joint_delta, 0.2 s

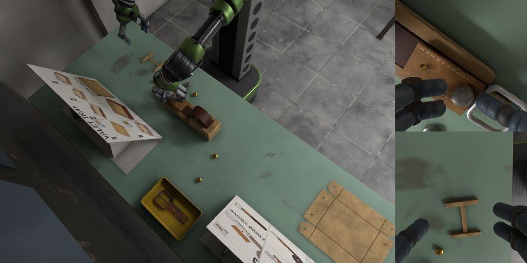R joints -27 -11 103 -19 -58 -149, 427 -80 128, -2 0 -100, -100 -2 2, 69, tips 0 -43 145, 12 42 146, -12 42 146. L joints 4 4 72 38 -62 105, 503 196 38, -3 2 -100, 55 -83 -4, 27, tips 0 23 129, 12 -21 131, -12 -22 130. Torso joints 811. Base. Camera 757 661 903, -23 -31 -92, -70 71 -6

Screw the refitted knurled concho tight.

R500501499500500500501t500500500i500500500m500500500 L460459540347697882501i500500500m500500500 B500500500
